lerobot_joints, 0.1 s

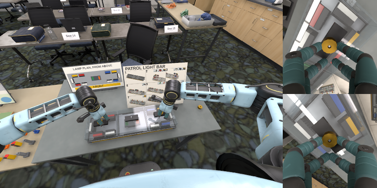R joints 70 54 -95 117 70 -77 102, 392 -187 963, 0 0 -100, 80 -60 0, 22, tips 18 -19 131, 19 19 131, -19 4 126, -19 -6 127. L joints 58 50 -79 112 -114 84 97, 409 173 963, 0 0 -100, 82 57 0, 23, tips 19 19 130, 19 -21 131, -19 -12 128, -19 12 129. Torso joints 837. Base. Camera 128 -11 1530, 60 -9 -79, -15 -99 0
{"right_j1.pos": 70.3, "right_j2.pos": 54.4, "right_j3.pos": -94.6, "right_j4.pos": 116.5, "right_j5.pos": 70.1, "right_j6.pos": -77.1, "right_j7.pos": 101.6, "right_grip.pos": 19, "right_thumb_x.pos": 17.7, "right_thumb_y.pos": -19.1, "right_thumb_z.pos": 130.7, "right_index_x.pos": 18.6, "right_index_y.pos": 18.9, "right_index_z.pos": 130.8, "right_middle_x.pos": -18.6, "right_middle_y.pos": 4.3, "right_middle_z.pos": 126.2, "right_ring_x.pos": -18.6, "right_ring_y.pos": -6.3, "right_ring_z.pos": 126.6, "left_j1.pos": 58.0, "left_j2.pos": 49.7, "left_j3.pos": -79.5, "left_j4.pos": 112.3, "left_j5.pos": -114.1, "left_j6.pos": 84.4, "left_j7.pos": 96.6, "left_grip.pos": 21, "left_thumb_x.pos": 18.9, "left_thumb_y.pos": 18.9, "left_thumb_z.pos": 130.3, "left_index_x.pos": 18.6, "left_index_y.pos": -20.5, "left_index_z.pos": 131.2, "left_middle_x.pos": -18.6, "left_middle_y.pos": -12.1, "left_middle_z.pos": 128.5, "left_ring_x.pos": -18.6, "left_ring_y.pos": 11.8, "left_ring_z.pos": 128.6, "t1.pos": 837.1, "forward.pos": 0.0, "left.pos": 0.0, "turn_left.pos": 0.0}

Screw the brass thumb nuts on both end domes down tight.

{"right_j1.pos": 70.2, "right_j2.pos": 54.5, "right_j3.pos": -94.6, "right_j4.pos": 116.5, "right_j5.pos": 70.2, "right_j6.pos": -77.0, "right_j7.pos": 102.1, "right_grip.pos": 6, "right_thumb_x.pos": 19.7, "right_thumb_y.pos": 2.1, "right_thumb_z.pos": 121.6, "right_index_x.pos": 13.6, "right_index_y.pos": -13.0, "right_index_z.pos": 113.8, "right_middle_x.pos": -18.6, "right_middle_y.pos": -10.5, "right_middle_z.pos": 117.2, "right_ring_x.pos": -18.6, "right_ring_y.pos": 10.2, "right_ring_z.pos": 117.0, "left_j1.pos": 59.9, "left_j2.pos": 50.7, "left_j3.pos": -82.5, "left_j4.pos": 114.7, "left_j5.pos": -114.0, "left_j6.pos": 83.0, "left_j7.pos": 67.9, "left_grip.pos": 7, "left_thumb_x.pos": 18.9, "left_thumb_y.pos": 6.4, "left_thumb_z.pos": 125.9, "left_index_x.pos": 18.6, "left_index_y.pos": 0.7, "left_index_z.pos": 122.7, "left_middle_x.pos": -18.6, "left_middle_y.pos": 0.0, "left_middle_z.pos": 123.1, "left_ring_x.pos": -18.6, "left_ring_y.pos": -0.7, "left_ring_z.pos": 123.2, "t1.pos": 837.1, "forward.pos": 0.0, "left.pos": 0.0, "turn_left.pos": 0.0}
